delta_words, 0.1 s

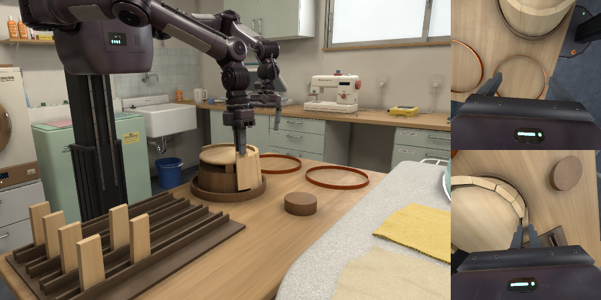R 39 245 911, 5 99 -10, 44 -11 -89, 11. L 137 230 1196, -12 98 -18, -84 0 54, 100. Base. Camera 401, -1 26 97, 100 3 0

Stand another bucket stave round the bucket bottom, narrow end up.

R down 12 away 2 close 11 L right 0 B500500500
